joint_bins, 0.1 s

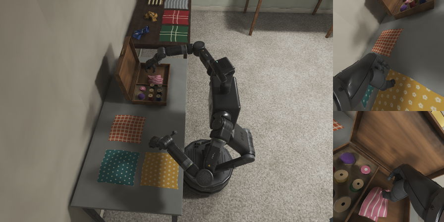R joints 97 70 -99 82 83 -50 14, 558 -469 964, 1 0 -100, 100 1 1, 23, tips 15 21 125, 15 73 125, 6 44 74, -10 40 66, -21 39 59. L joints 42 65 -40 119 72 -64 5, 430 247 923, 0 0 -100, -78 63 0, 23, tips 15 -21 125, 15 -74 126, 7 -44 74, -10 -40 66, -22 -39 60. Torso joints 291. Base. Camera 285 1045 2336, 6 -62 -78, -100 -7 -2

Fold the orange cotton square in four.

128 126 129 134 123 126 137 61 128 128 128 128 128 128 128 128 128 128 128 128 128 128 128 132 121 126 123 123 124 131 62 128 128 128 128 128 128 128 128 128 128 128 128 128 128 128 128 128 128 128
